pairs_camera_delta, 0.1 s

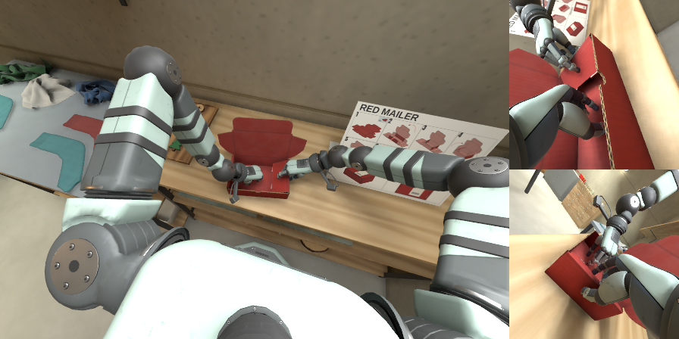R 123 33 699, -24 45 86, -97 -18 -18, 14, tips 12 28 104, 14 72 105, 5 37 60, -8 34 53. L -4 49 730, -4 38 92, -93 32 -17, 15, tips 12 -20 105, 13 -58 105, 6 -36 62, -8 -34 55. Base. Head 18 62. Camera 1462, 0 -47 -88

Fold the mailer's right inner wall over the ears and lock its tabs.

R: position x=-1 y=+2 z=+7 rotation rx=+0.0 ry=+4.8 rz=-2.6 grip=-14 thumb thumb_x=+0 thumb_y=+6 thumb_z=-1 index index_x=+0 index_y=-5 index_z=+0 middle middle_x=+0 middle_y=+0 middle_z=+1 ring ring_x=+0 ring_y=+0 ring_z=+0 | L: position x=-3 y=+5 z=+9 rotation rx=-0.2 ry=-0.2 rz=+0.3 grip=-2 thumb thumb_x=+3 thumb_y=+0 thumb_z=+1 index index_x=+1 index_y=+2 index_z=+0 middle middle_x=+0 middle_y=+1 middle_z=+0 ring ring_x=+0 ring_y=+0 ring_z=+0 | base forward=+0 left=+0 turn_left=+0.0
